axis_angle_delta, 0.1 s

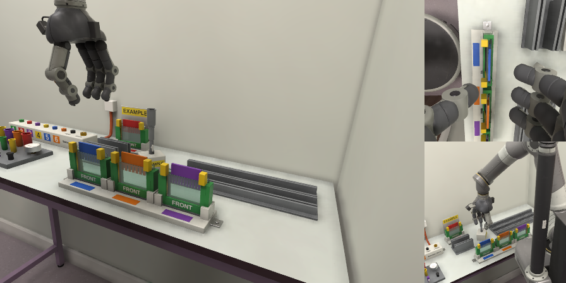R 401 272 245, 9 3 -99, 96 27 10, 40, tips 0 -33 176, 30 31 178, 0 30 178, -30 30 178. Camera 120 -325 328, 76 58 -30, 62 -78 7

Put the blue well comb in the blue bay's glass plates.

done
